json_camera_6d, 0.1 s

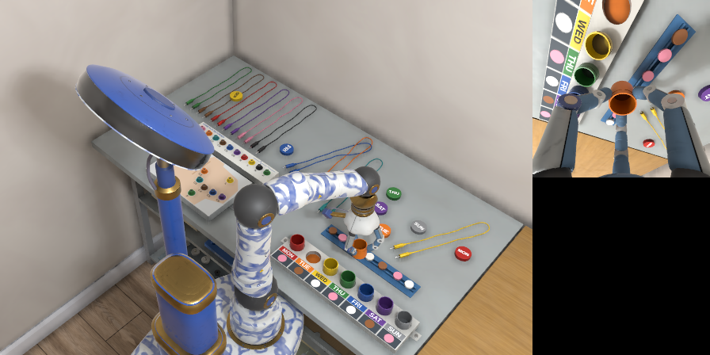R 253 185 1742, 5 70 72, 67 -55 49, 36, tips 0 -24 146, 23 14 147, -24 14 146. Base. Camera 1487, 2 -69 -73
{"arm": {"position": [0.253, 0.185, 1.742], "rotation": [-0.738, -0.458, 0.495, 0.673, -0.551, 0.494], "gripper": 0.036, "thumb": [0.000, -0.024, 0.146], "index": [0.023, 0.014, 0.147], "middle": [-0.024, 0.014, 0.146]}, "base": [0.000, 0.000, 0.000]}

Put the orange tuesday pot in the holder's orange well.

{"arm": {"position": [0.198, 0.179, 1.747], "rotation": [-0.738, -0.453, 0.499, 0.673, -0.547, 0.498], "gripper": 0.021, "thumb": [0.000, -0.013, 0.142], "index": [0.009, 0.006, 0.141], "middle": [-0.009, 0.005, 0.140]}, "base": [0.000, 0.000, 0.000]}
